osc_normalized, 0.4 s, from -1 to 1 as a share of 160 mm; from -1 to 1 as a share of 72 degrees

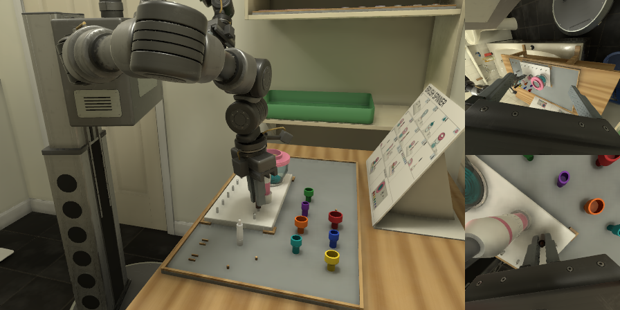R 451 -329 58, 12 8 -99, 56 -83 0, 12. L 340 136 331, -6 -59 -80, 51 67 -53, 110. Base. Camera 420 -1072 440, -3 94 -35, 100 3 -2

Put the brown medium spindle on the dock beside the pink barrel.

[0.001, 0.000, -0.051, 0.000, 0.000, 0.000, 0.87, 0.000, 0.000, 0.000, 0.000, 0.000, 0.000, -1.00, 0.000, 0.000, 0.000]
